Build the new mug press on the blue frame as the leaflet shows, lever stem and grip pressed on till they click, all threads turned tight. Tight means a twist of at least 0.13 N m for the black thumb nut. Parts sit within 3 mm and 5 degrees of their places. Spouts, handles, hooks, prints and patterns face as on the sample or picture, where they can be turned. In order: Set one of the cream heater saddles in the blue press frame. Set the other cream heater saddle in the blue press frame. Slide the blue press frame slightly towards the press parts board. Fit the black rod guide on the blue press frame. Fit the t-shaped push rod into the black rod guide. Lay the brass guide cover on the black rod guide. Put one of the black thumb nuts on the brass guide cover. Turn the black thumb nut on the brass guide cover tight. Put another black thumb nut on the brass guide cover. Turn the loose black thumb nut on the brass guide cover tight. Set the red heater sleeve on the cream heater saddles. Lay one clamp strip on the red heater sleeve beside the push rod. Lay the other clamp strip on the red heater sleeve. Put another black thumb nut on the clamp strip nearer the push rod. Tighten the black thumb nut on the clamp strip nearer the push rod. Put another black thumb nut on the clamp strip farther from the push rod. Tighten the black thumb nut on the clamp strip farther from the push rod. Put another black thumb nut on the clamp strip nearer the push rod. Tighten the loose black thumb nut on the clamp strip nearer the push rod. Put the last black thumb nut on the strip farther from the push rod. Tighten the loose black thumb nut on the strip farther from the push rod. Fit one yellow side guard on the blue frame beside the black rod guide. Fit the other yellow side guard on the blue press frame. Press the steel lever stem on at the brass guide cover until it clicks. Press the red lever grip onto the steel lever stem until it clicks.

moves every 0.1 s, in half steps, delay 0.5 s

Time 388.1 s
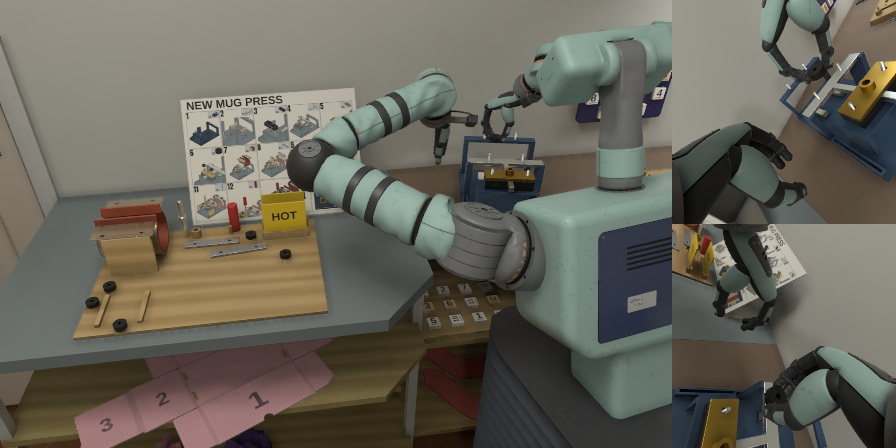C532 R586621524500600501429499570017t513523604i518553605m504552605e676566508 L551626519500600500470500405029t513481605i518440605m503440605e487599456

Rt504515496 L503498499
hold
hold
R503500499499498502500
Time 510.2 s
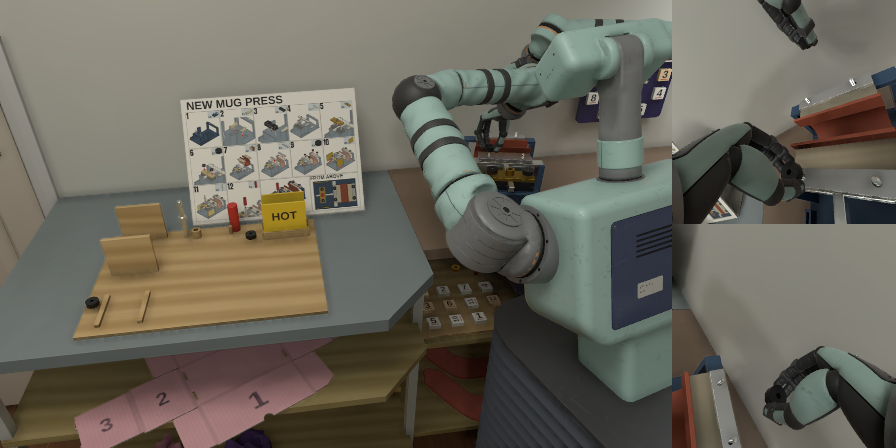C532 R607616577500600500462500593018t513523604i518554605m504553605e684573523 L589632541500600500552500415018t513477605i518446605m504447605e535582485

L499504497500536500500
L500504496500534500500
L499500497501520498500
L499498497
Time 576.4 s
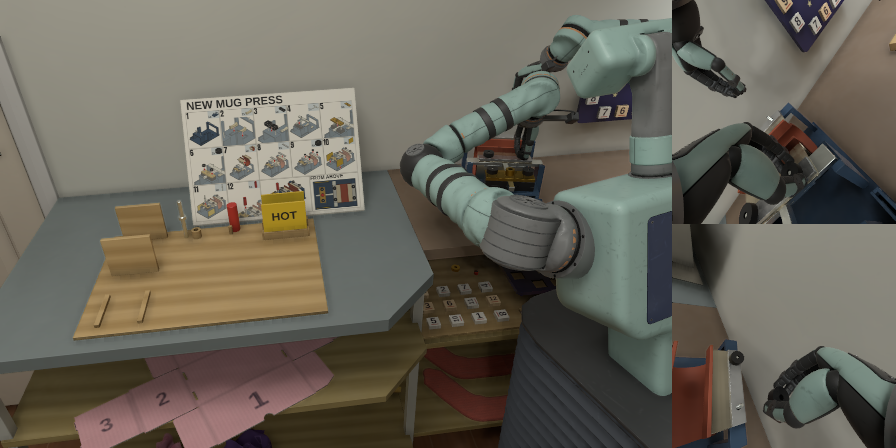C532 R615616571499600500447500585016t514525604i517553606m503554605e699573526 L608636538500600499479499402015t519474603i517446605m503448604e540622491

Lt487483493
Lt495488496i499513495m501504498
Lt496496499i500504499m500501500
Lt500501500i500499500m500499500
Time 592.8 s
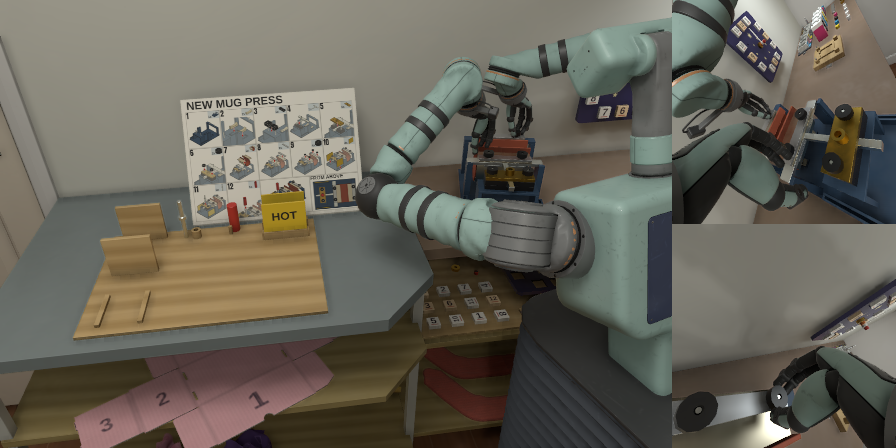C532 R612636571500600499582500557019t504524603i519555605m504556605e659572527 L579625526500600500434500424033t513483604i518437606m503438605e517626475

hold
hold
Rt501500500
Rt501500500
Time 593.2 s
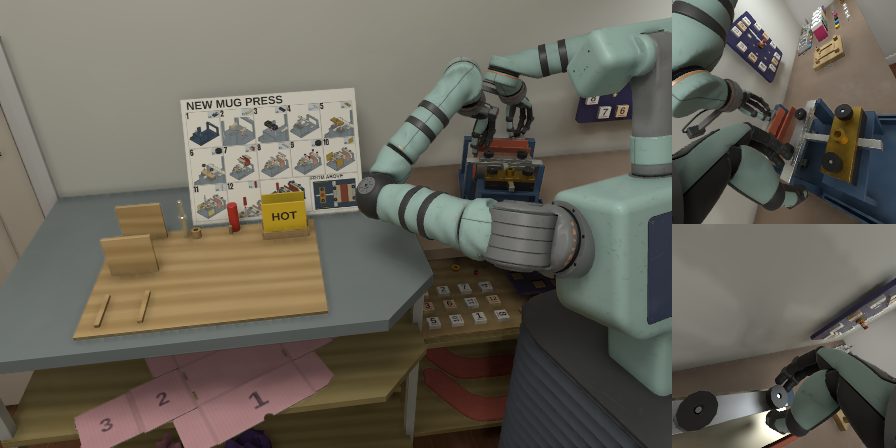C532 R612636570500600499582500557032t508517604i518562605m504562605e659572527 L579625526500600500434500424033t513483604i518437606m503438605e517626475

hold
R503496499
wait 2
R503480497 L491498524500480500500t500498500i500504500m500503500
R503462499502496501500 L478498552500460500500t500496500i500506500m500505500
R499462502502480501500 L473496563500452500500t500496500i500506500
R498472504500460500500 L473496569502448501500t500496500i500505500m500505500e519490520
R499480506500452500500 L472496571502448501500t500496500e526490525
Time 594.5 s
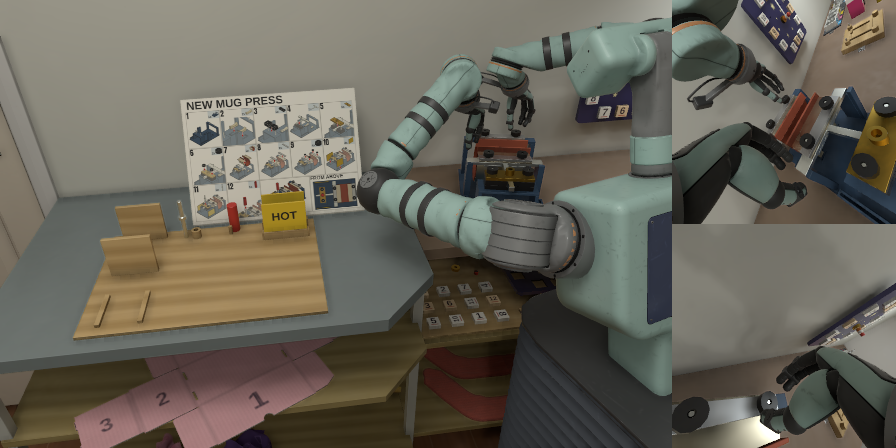C532 R612630571500600500578500562034t512516604i518562605m504563605e661569525 L575625536500600499454499411026t513481604i518442606m503442605e519623477

Lt500500501i500498500
hold
R502496496502500501500
R501496498
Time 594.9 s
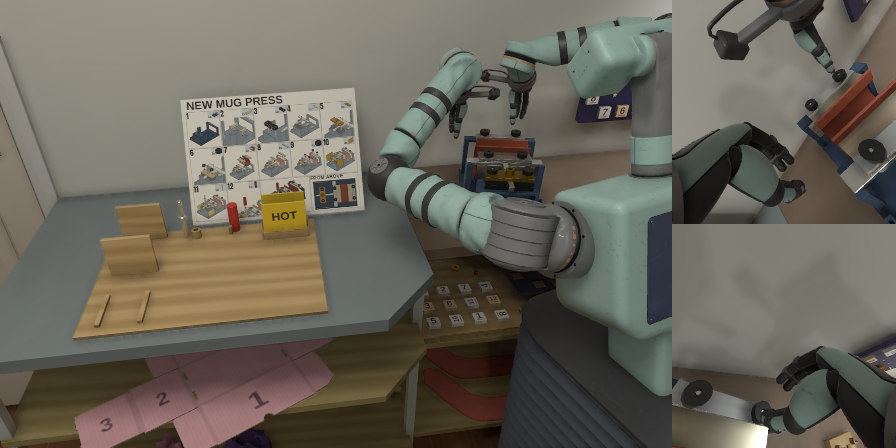C532 R612626573500600500551500586034t512516604i518562605m504563605e669567525 L568625552500600499492499400020t513478604i518446605m504444605e524619482

R501496498500500500500
hold
hold
L503496499
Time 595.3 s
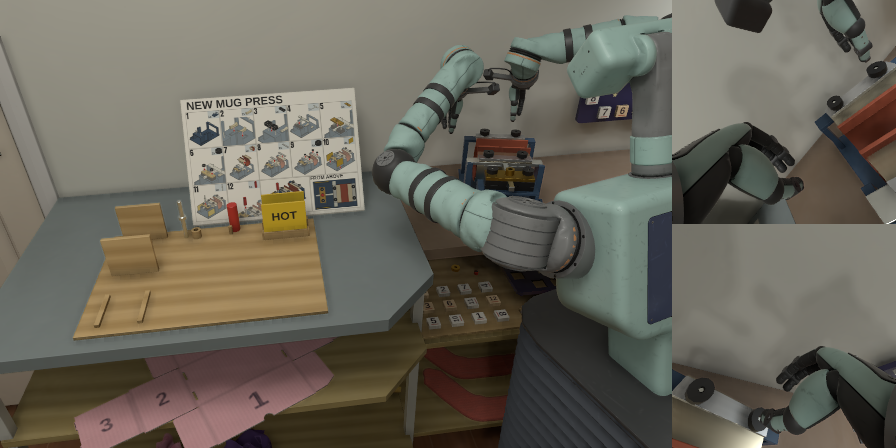C532 R611625574500600500541500591034t512516604i518562605m504563605e671567525 L567625556500600500504500400017t513475605i518447605m503445605e526618483

hold
hold
hold
B499503500
B497511500
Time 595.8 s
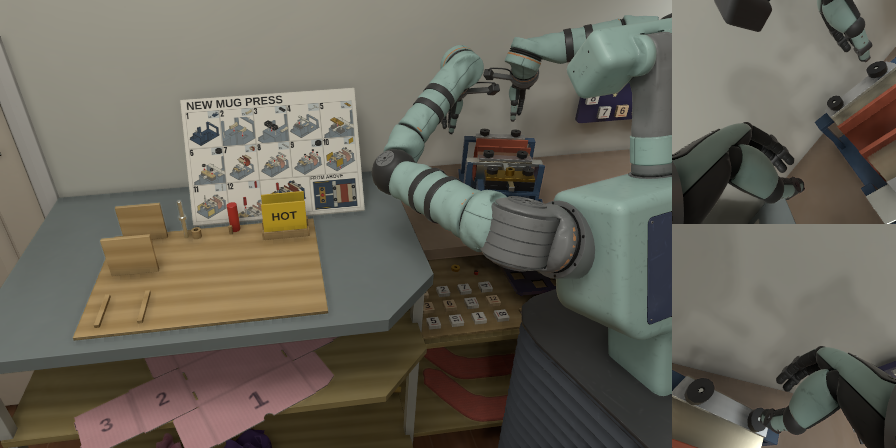C532 R611625574500600500541500591034t512516604i518562605m504563605e671567525 L567625556500600500504500400018t513476605i518446605m503445605e526618483

B495523500
B492535499
B490546499
B488553500
B486557500
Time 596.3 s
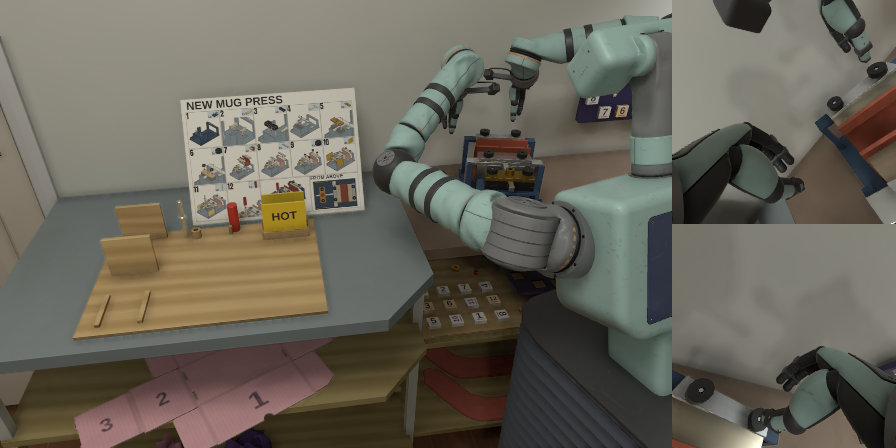C532 R611625574500600500541500591034t512516604i518562605m504563605e671567525 L567625556500600500504500400018t513476605i518446605m503445605e526618483

B486560499
L503496497 B486560499
B487557500
B488551500
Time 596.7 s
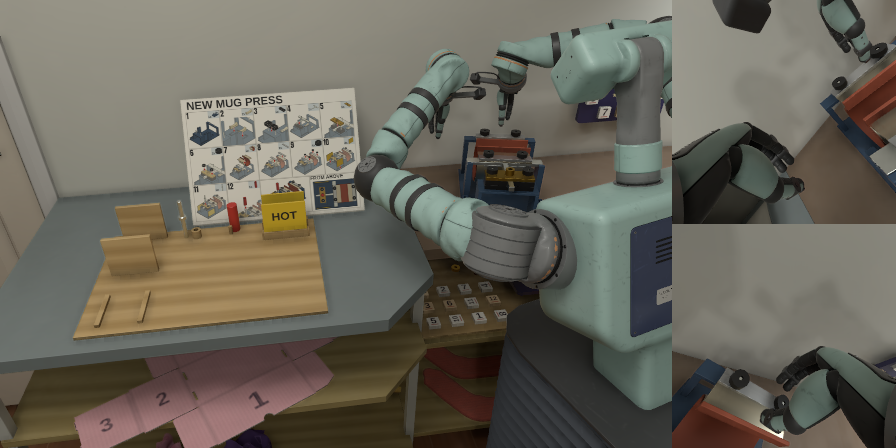C532 R599625566500600500541500591034t512516604i518562605m504563605e658567516 L555625548499600500504500400018t513476605i518446605m503445605e513618475

B490544500
B492534500
B495522500
B498510500
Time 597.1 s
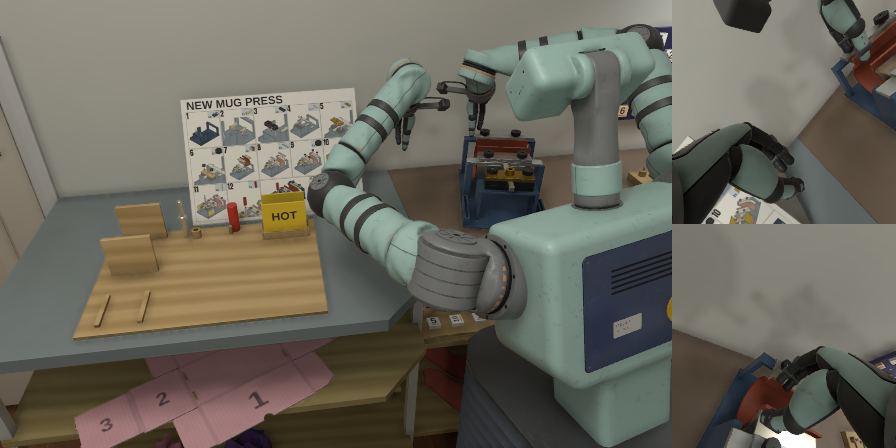C532 R577625550500600500541500591034t512516604i518562605m504563605e637567501 L533625532500600500504500400018t513476605i518446605m503445605e492617460

B500507500
B500514499
B500527499
B500540500
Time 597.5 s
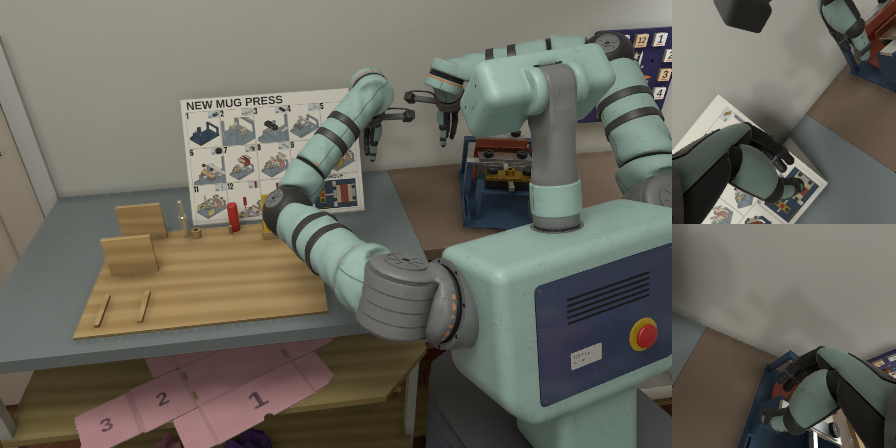C532 R560625538501600500541499591034t512516604i518562605m504563605e620567489 L515625520500600500504500400018t513476605i518446605m503445605e475618448

B499549500
B499556499
B500560499
B500562499
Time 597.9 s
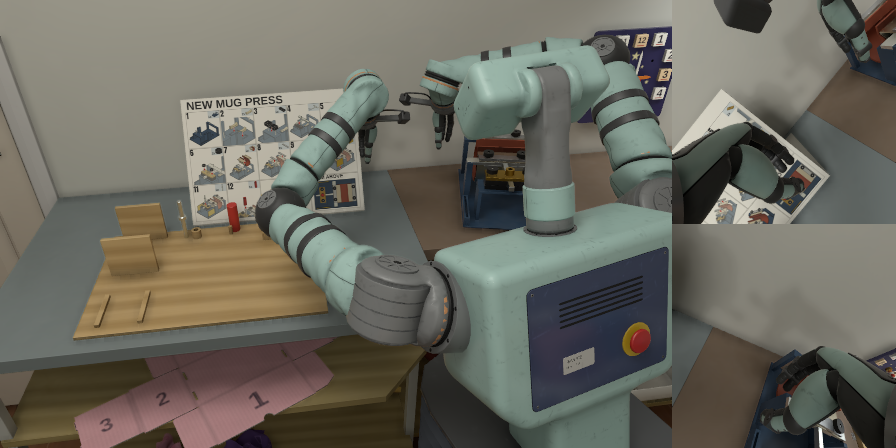C532 R558626537500600500541501591034t512516604i518562605m504563605e616567487 L513625519499600500503500400018t513476605i518446605m503445605e471618446

B499561499
B499557499
B500551500
B500543500
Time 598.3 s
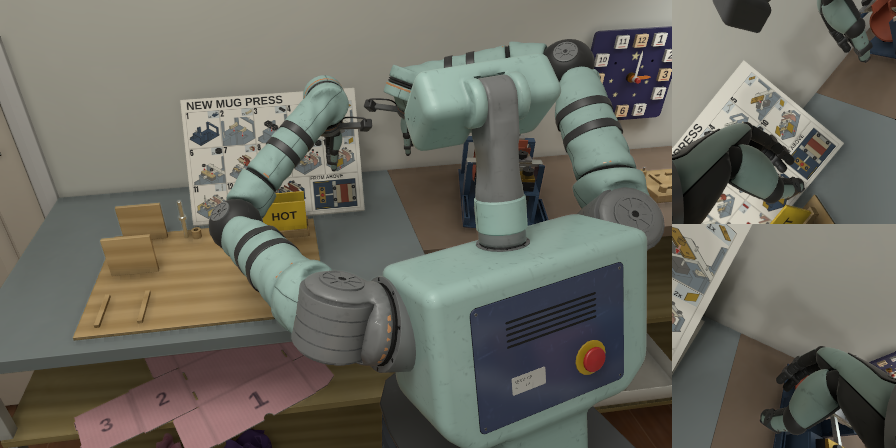C532 R536625528500600500541500591034t512516604i518562605m504563605e596567479 L492625510500600500503500400018t513476605i518446605m503445605e451618437

B500532500
B500519500
hold
hold
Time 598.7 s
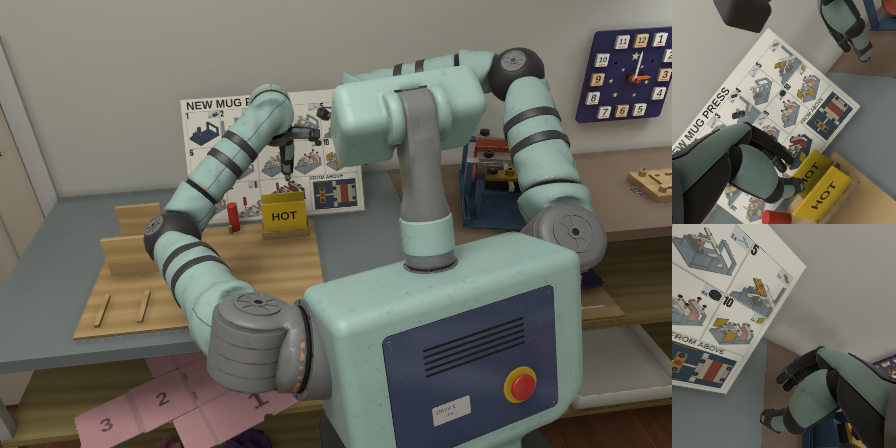C532 R512625518500600500542500591034t512516604i518562605m504563605e572567468 L468625500500600500503500400018t513476605i518446605m503445605e427618428

hold
hold
hold
hold
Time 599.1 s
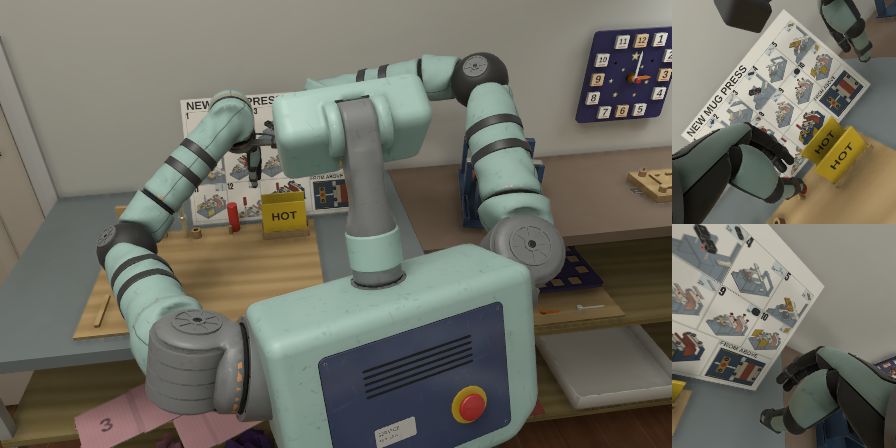C532 R498625512501600500542499591034t512516604i518562605m504563605e559567463 L453625495500600500503500400018t513476605i518446605m503445605e413617423

hold
hold
R492498523500484500500 L515508511500496500500
R480496548500470500500 L527522523500494500500
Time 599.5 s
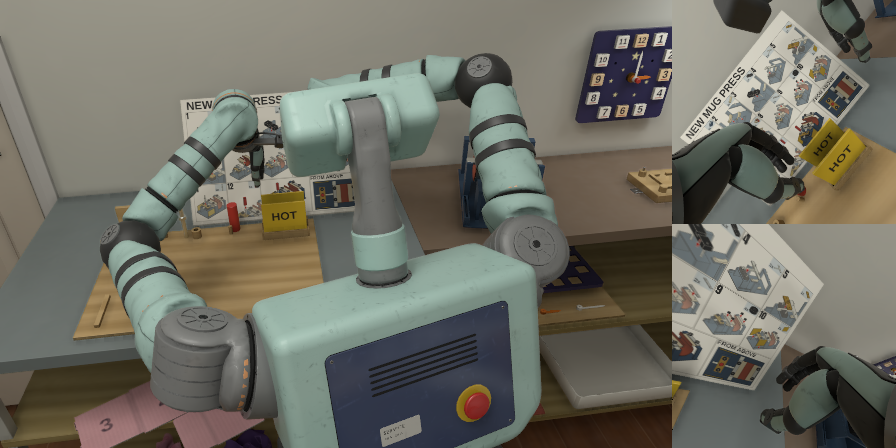C532 R500625513500600500542500591034t512516604i518562605m504563605e558567463 L455625495499600500503500400018t513476605i518446605m503445605e413618423

R478498558500466500500 L534534531500492500500
R479498556502466501500 L534540531500492500500
R488498532502478501500 L523538517500494500500
R497496507 L512534503500496500500
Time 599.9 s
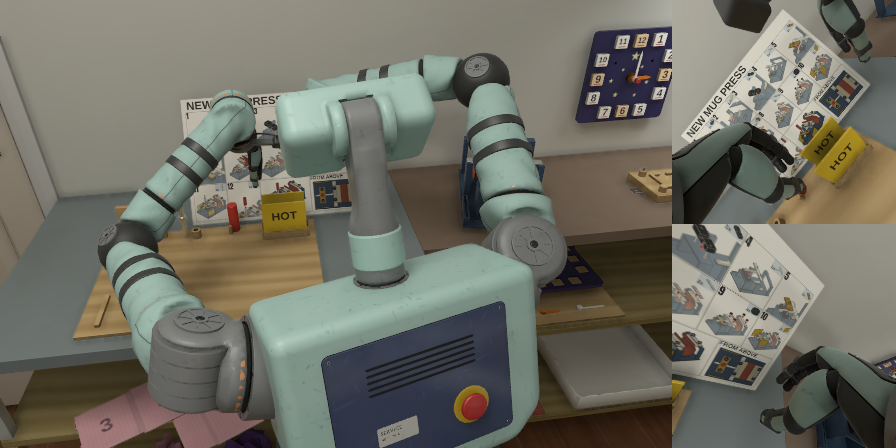C532 R499625512500600500542500591034t512516604i518562605m504563605e558567463 L454625495500600500503500400018t513476605i518446605m503445605e413618422

L502518496
hold
hold
hold
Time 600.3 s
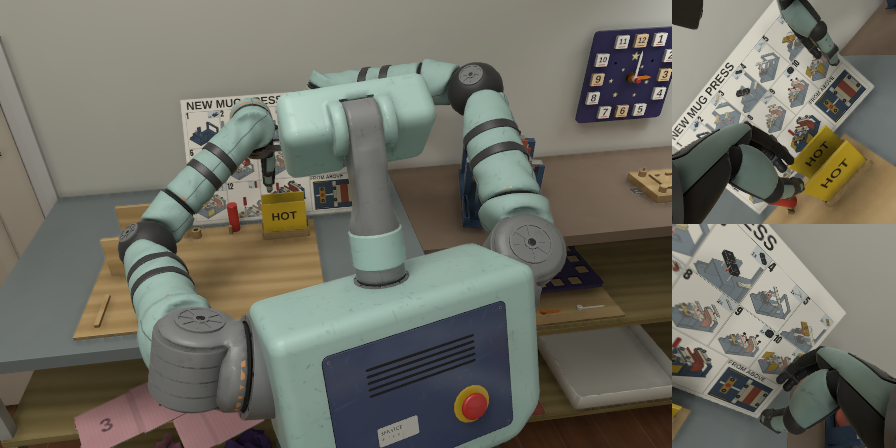C532 R494625524501600500519500598034t512516604i518562605m504563605e557572466 L461633502500600499509499400018t513476605i518446605m503445605e420620427

hold
hold
R497496497 L499496497
hold
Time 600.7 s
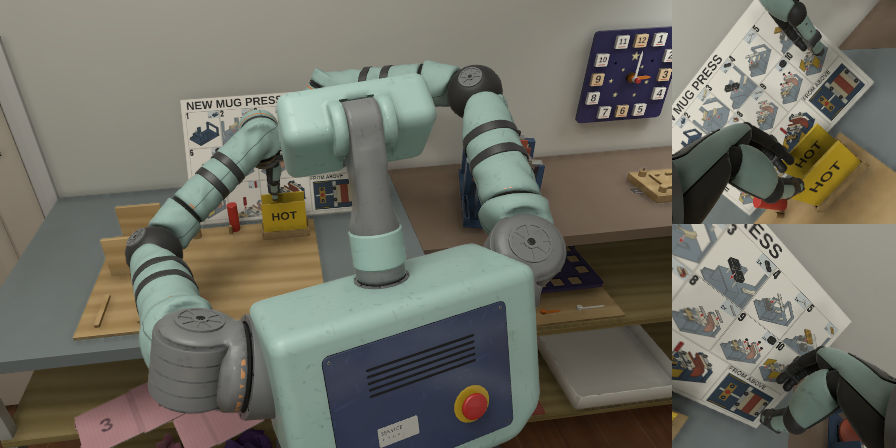C532 R494625526500600500516500599034t512516604i518562605m504563605e557572467 L462638502500600499510499401018t513476605i518446605m503445605e421623427

L499496497
hold
hold
L500512496503498499500
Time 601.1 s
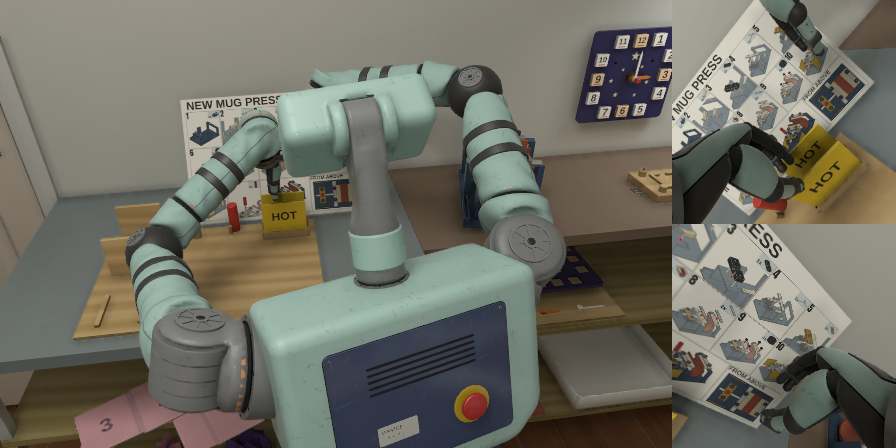C532 R494625526500600500516500599034t512516604i518562605m504563605e557573467 L462638503500600499510499401018t513476605i518446605m503445605e421623427

L498528495504496500500
L500532496
L500526496
L502514496
hold
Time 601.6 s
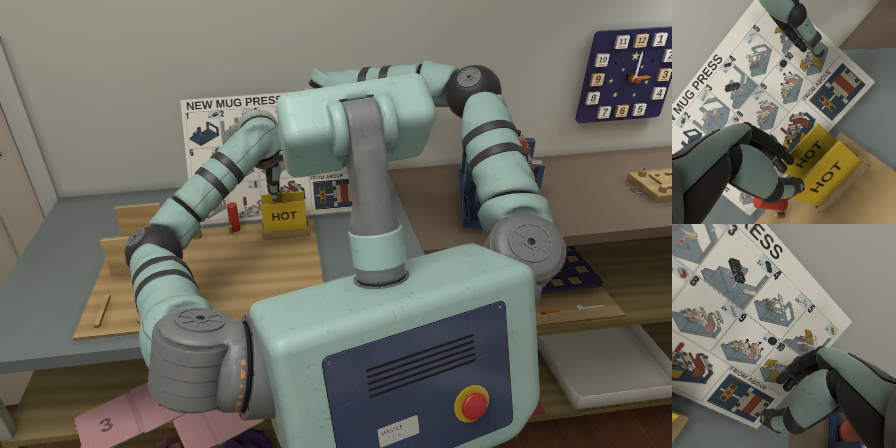C532 R493625526500600500516500599034t512516604i518562605m504563605e557573467 L462638503500600499510499401018t513476605i518446605m503445605e421623427

hold
hold
L499496497t500493499i500504500m500505500
hold
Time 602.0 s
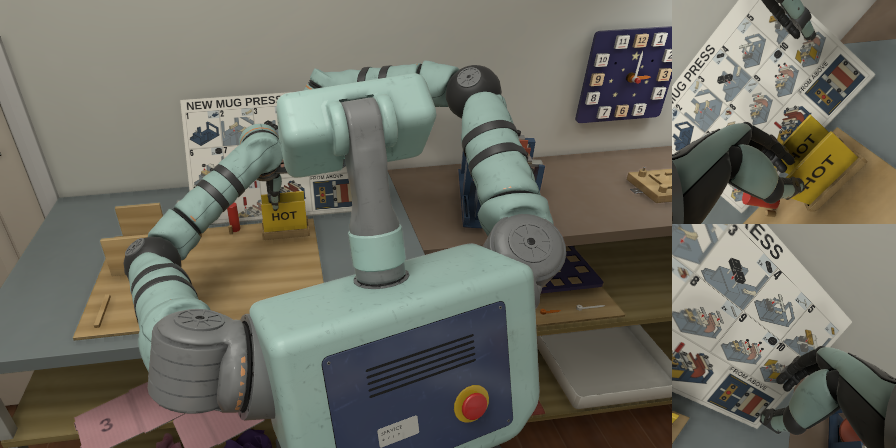C532 R493625526500600500516500599034t512516604i518562605m504563605e557573467 L462645502500600501512501401018t513476605i518446605m503445605e420628425

Lt500494500i500505500m500505500
Lt500496500i500505500m500505500
Lt500497500i500505500m500505500
Lt500495500i500505500m500505500
Li500505500m500505500
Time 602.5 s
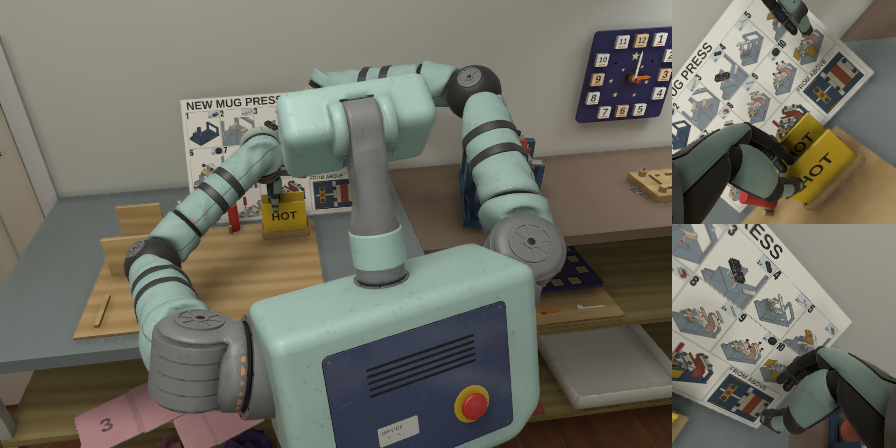C532 R493625526500600500516500599034t512516604i518562605m504563605e557573467 L462645502500600501512501401014t513473605i518447605m503447605e420628425

Lt500499500m500501500
Lt500494497i500504498m500502498
Lt501487494i499506496m500504497
Lt502483493i499508496m500505497
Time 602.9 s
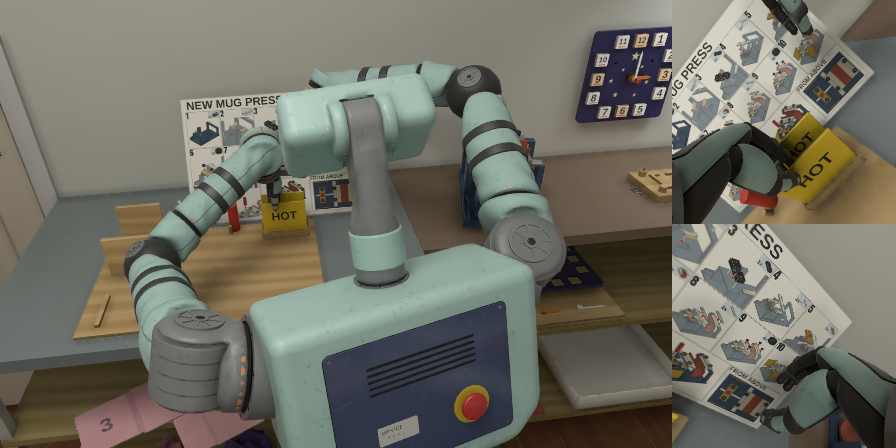C532 R493625526500600500516500599034t512516604i518562605m504563605e557573467 L462645502500600501512501401003t513468605i518453605m503453605e420628425

Lt502485494
hold
hold
Rt500505500i500496500m500495500 L501470498
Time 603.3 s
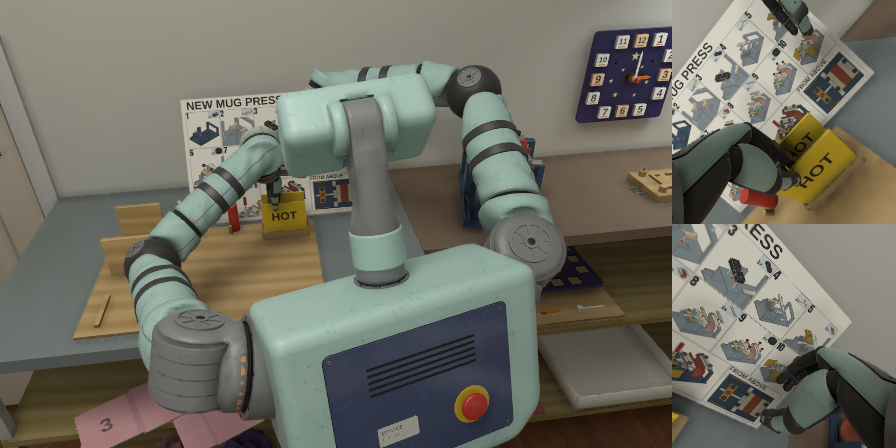C532 R493625526500600500516500599034t512516604i518562605m504563605e557573467 L462645502500600501512501401001t513468605i518455606m503455605e420628425

L496442494500504500500
Rt500505500i500496500m500495500 L471430478500524500500
R496498494499498502500t500504500i500496500m500495500 L444428463500546500500
R474504484497492501500t500501500i500499500m500499500 L429432454498556499500
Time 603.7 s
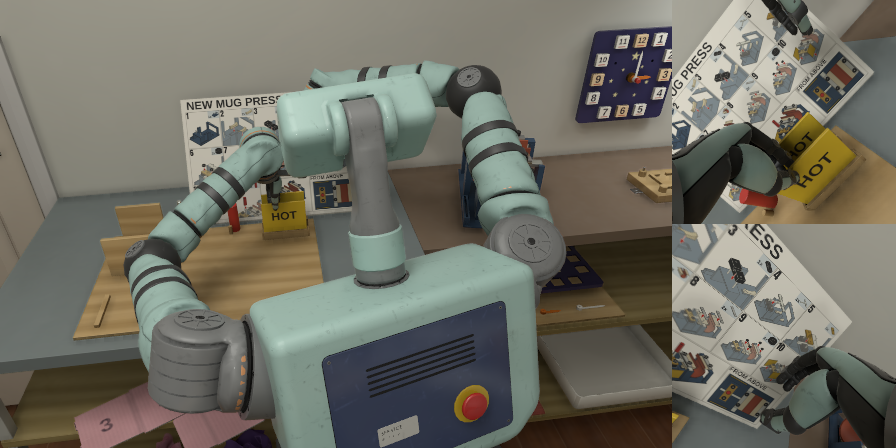C532 R493625526500600500516500599034t512516604i518562605m504563605e557573467 L462645502500600501512501401000t513466604i517455605m503455605e420628425

R452512476496488500500t501509498i500494499m500497499 L426434450498560499500
R436516471496484500500t500501500i500499500m500499500 L427432453500560500500
R427518467493480501500t501509498i500494499m500496499 L433424458500556500500e479472484
R427522467493478501500t500498501i500500501m500500501 L451418467497542501500e495458497
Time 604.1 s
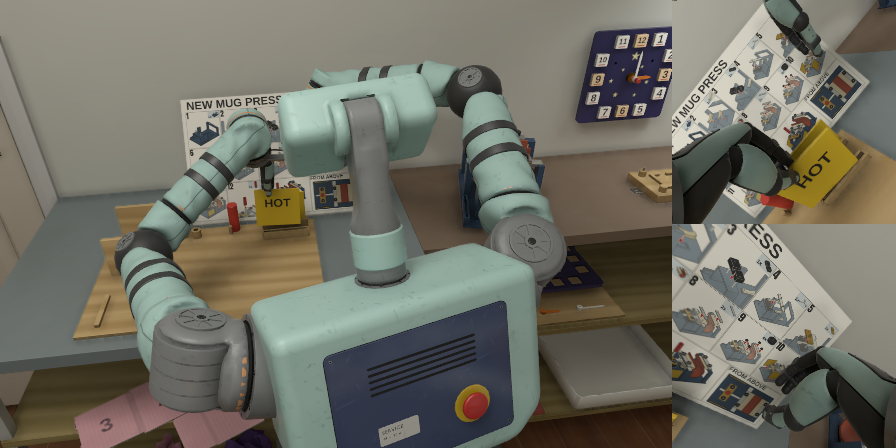C532 R494625526500600500515500599024t513521604i518558605m504557605e557572467 L458634500500600501499501400000t513466604i517455605m503455605e417623424

R435526468493478501500t500505499i500497499m500498499 L472422479497526501500
R457534478493480501500t499496501i500502501m500501500 L489450491500512500500
R479536488496484500500 L500480496
R494524495497492501500
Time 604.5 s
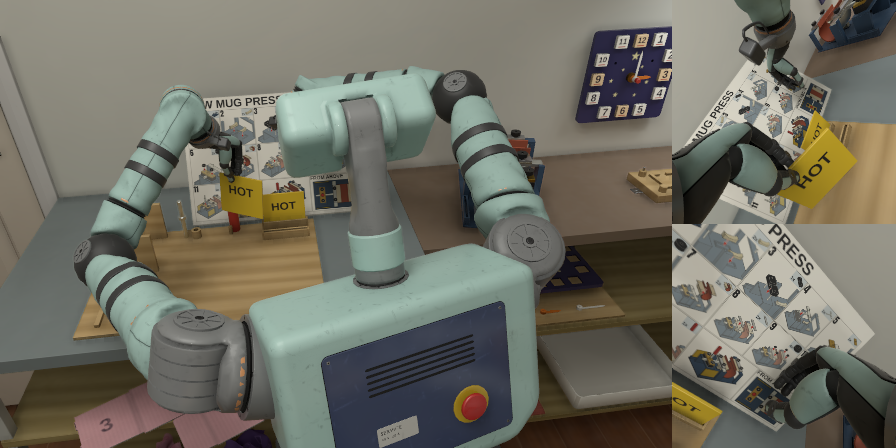C532 R482629521500600496505504600016t513526604i518554605m504555605e551574467 L441619490500600501456501410000t513466604i517455605m503455605e406619417

Ri500501500 Lt501486495i500509496
hold
L502496496
hold
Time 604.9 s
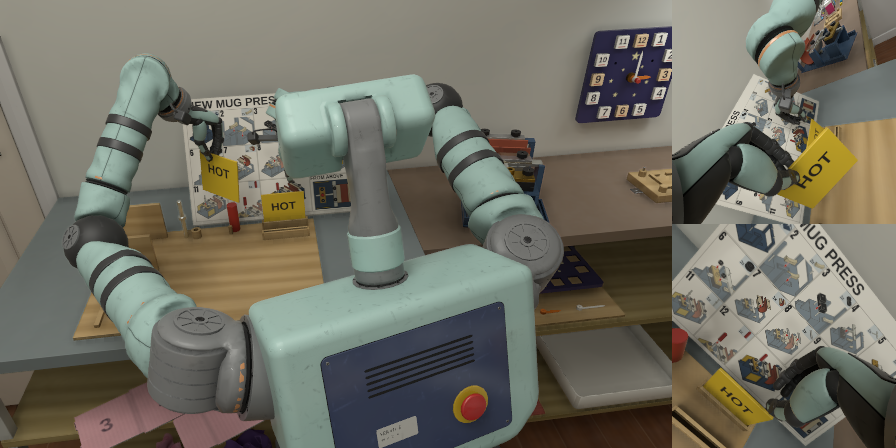C532 R469636515501600491489509599014t513527604i518553605m504553605e542580467 L436607487500600500442501419000t513466604i517455605m503455605e405610416

hold
R504496500 L503498499
hold
hold
